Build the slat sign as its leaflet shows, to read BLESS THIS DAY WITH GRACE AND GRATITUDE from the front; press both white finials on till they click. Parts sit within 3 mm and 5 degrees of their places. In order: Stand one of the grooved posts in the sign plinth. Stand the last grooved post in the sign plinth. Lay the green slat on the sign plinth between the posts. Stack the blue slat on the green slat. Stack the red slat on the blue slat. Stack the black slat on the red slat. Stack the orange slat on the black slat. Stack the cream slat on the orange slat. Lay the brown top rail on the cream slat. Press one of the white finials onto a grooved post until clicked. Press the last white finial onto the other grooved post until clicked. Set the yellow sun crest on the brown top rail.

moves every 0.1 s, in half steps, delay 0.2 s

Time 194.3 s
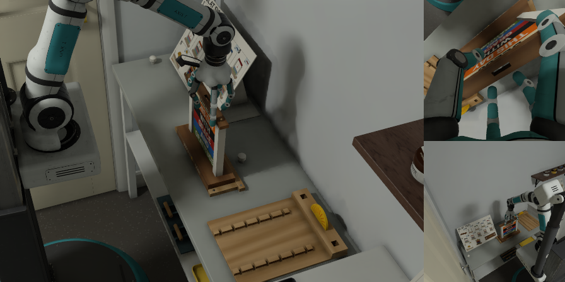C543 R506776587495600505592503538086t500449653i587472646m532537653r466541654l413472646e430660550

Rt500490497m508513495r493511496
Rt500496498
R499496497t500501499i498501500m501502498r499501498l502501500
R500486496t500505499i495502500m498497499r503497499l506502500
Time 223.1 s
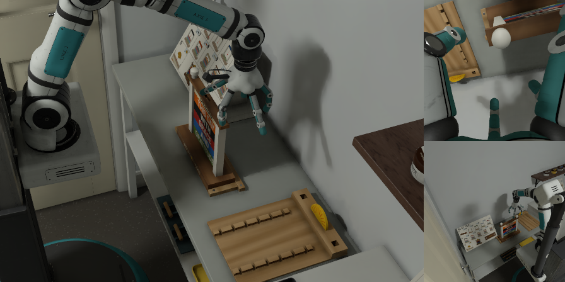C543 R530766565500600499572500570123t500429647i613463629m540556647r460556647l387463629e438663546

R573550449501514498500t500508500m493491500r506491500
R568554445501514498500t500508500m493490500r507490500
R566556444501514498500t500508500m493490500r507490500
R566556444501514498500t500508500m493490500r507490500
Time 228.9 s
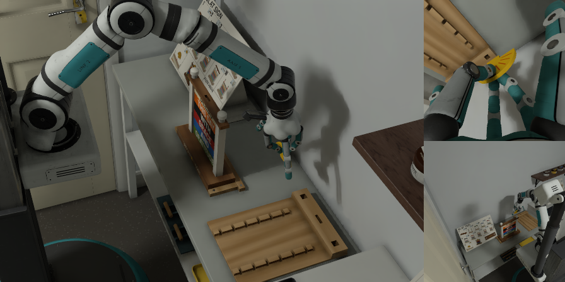C543 R557785552517598512591480535004t500490646i597468641m506507647r493508646l406469643e457674541

R429440558509500493500
R429440558509500493500
R427442558508500490500
R424446554508500490500
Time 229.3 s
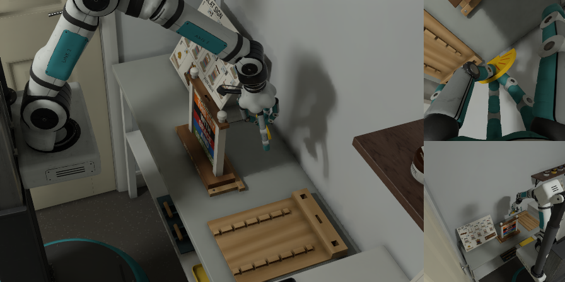C543 R541772566524595518590471533004t500490646i594469643m506507647r493508646l410471645e438662543

R415452549509500493500
R409460542508500495500
R404470534508498497500
R401480524507498498500
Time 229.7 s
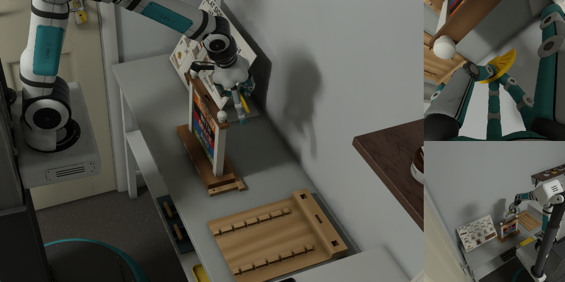C543 R524760579531592524587462531004t500490646i594469644m506507647r493508646l410471644e416656542

R410492517506500500500
R436510510504500500500
R464522505i501500499r509490492l501500501
R488528504
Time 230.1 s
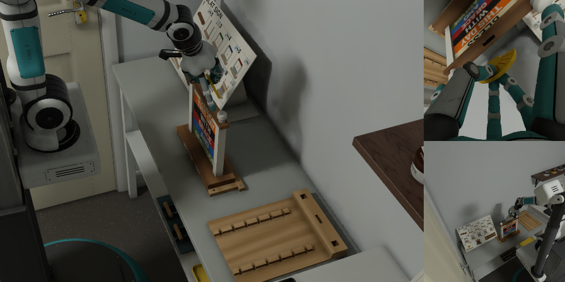C543 R503755586534590528586459529004t500490646i594469644m506507647r493508646l410471644e396655537

R503524503
R504514500i498501501
hold
hold
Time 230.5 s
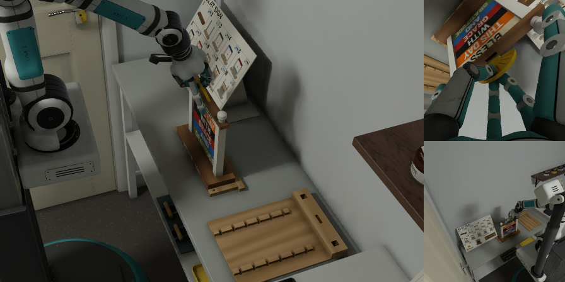C543 R499761587534590529586458529004t500490646i594469643m506507647r494508646l411471645e395655536

hold
Ri498500501m489486489
hold
R501498496
hold
R501500496
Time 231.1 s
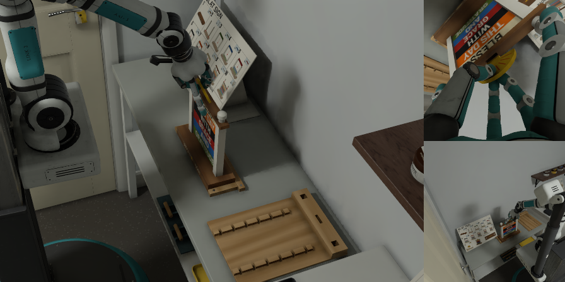C543 R499761587534590529586458529004t500490646i591470644m505507647r493508646l411471645e396655536

R501500498
hold
R501500498
R505506498503502499500
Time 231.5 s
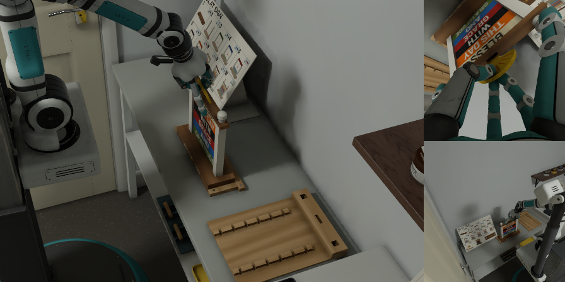C543 R499761587534590529586458529004t500490646i591470645m505507647r493508646l411471645e396655537

R507510498504502500500
R504510500
R503508499
R501506498
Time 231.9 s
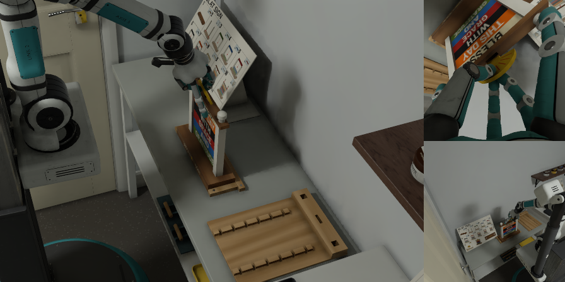C543 R500763587534589530586458528004t500490646i591470645m505507647r493508646l411471645e397655537

R499504497
R500500496498500499500
R499500497493500497500
R496502505481500493500t499515490m489485488r509491492
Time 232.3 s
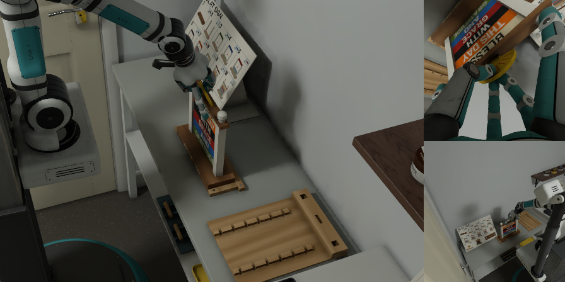C543 R501765587534589530586458528004t500490646i591470645m505507647r493508646l411471645e398655538

R495502509477500493500
R499498508482500502500
R505498504486500514500
R512498502486500525500
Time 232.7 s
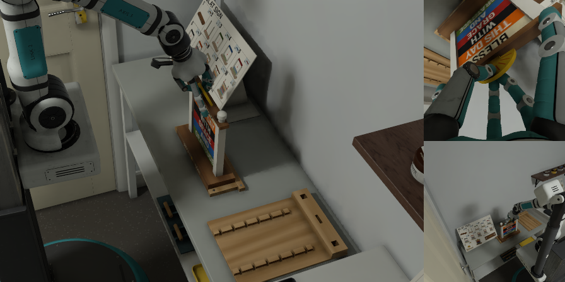C543 R500765588537591518585459533004t500490646i591470645m505507647r493508646l411471645e399655537

R515498506488500532500
R517502506487500534500
R518506505488500532500
R516508504489500528500
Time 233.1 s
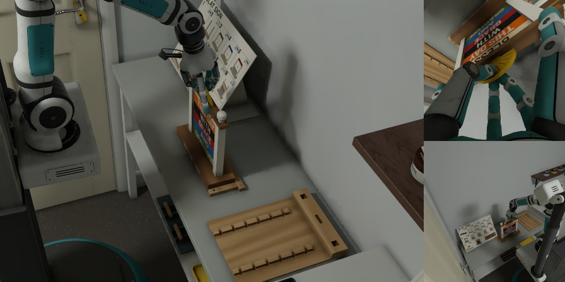C543 R502765589518598509591480537004t500490646i591470645m505507647r493508646l411471645e409655542

R510506502493500519500
R504502500496500509500
hold
hold
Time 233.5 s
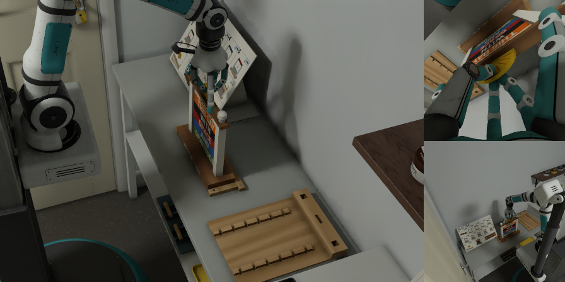C543 R505767590500600502593499537004t500490646i591470645m505507647r493508646l411471645e422658549

Rt499515491r509492494
hold
Rt499513493m490487490r508493495
R498500499t500506497m496494496r503497498
Rt500500499m500501500r500500499
R498500499t500499500
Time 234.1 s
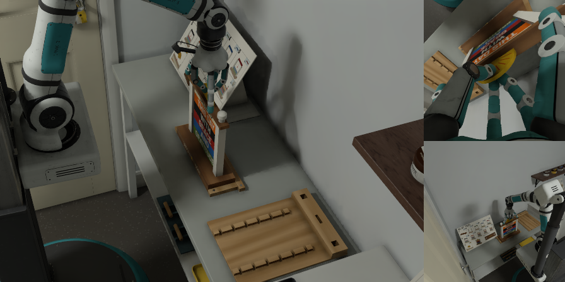C543 R505767590500600502593499537004t500490646i591470645m505507647r493508647l411471645e423658549

Rm500500499r500501499
Rt500499500m500500499r500501500
Rt500498499m501501500r499502500
Rt500494499i505498497m504505500r497505500l494498497
Rt500490499i512496492m506508500r495507500l487496492
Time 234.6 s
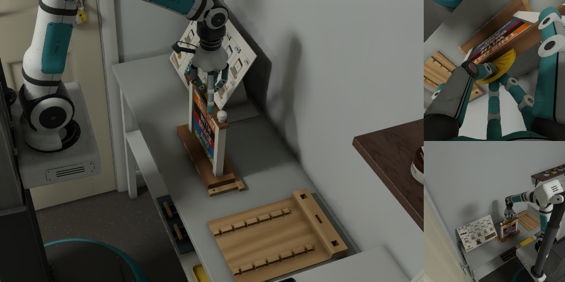C543 R505767591500600502593500537008t500488647i591470645m506509647r492510646l411471645e423658549

R500496496t500489500i513496492m507510499r494510500l487496492
R500494496t500489501i513496491m508511500r493510501l487496492
R500486496t500489500i511497491m508511500r493511500l489497492
R497478497t500489500i509497493m508510500r492510500l491497493
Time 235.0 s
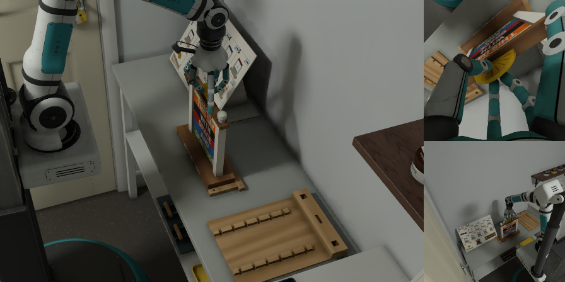C543 R505767590500600502593500537024t500479646i600467639m511515647r488516646l402468640e423658549

R497458497501500496500t500488500m507510500r492510500l493498494
R495440496503500493500t500488500i504499497m507510500r492510500
R489438494506500485500t500488500m507510500r493510500
R486450492509498476500t500489500m507510500r493510500
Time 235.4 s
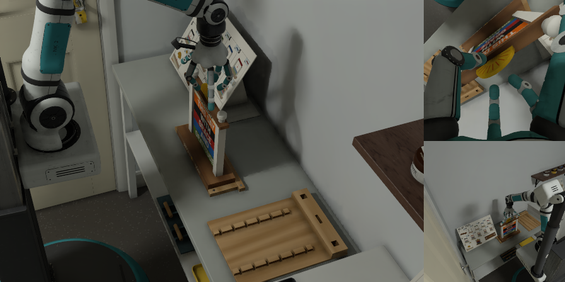C543 R505762590501600502593498537052t500465646i611464630m520527646r480527646l390465632e420657548

R482460491511498470500t500489500m507510500r493510500
R482464491511500470500t500489500m507510500r493510500
R484468492511500472500t500491500m506508500r495508500
R486472492510500474500
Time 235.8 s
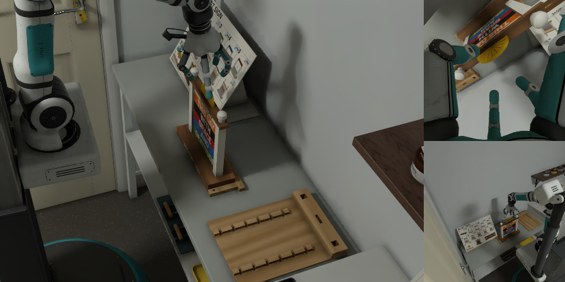C543 R502750589518598508591480537080t500451646i613463629m528538646r472538646l388464630e406655541

R489480496508500479500
R493486495505500487500
R497492497502500494500
hold
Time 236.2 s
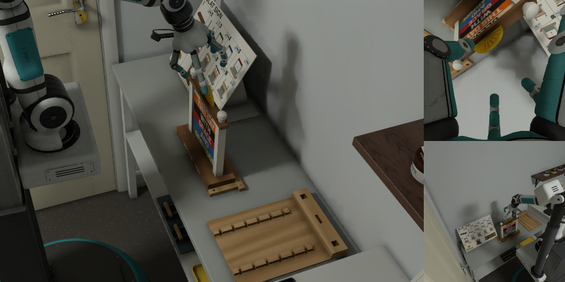C543 R500744589536592515585461535098t500443646i613463629m533546646r467546646l388464630e392656533

R501500498
hold
hold
hold
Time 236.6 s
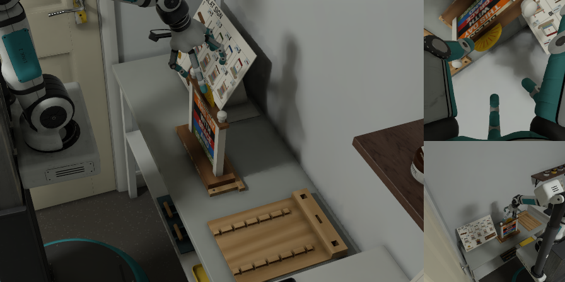C543 R499743589539591516584458535098t500443646i613463629m533546646r467546646l388464630e390656532

hold
hold
hold
hold
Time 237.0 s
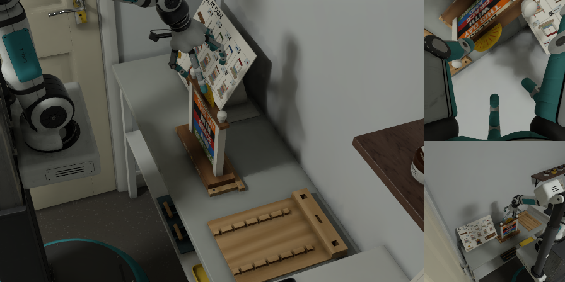C543 R500743589539591516584458535098t500443646i613463629m533546646r467546646l388464630e390656532

hold
hold
hold
hold
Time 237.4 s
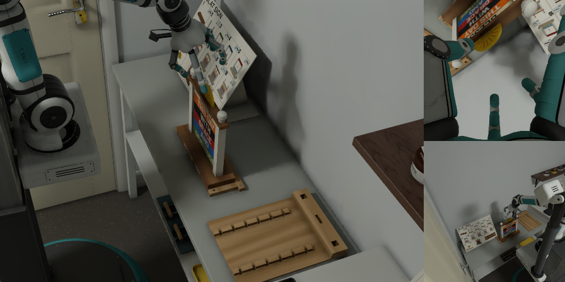C543 R500743589539591516584458535098t500443646i613463629m533546646r467546646l388464630e390656532

done
